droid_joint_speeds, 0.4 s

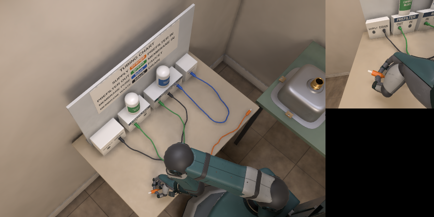R joints -36 65 136 -66 72, 362 269 818, 1 72 -70, 94 -25 -24, 3, tips 19 33 107, 18 57 108, 7 45 63. Torso joints 733. Camera 147 403 2287, 32 -26 -91, -62 -79 1

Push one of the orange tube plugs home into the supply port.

[0.11, -0.16, -0.29, 0.65, 0.59, 1.00, 0.001, 0.015, -0.009, 0.004, -0.013, -0.011, 0.000, 0.000, 0.000, 0.000]
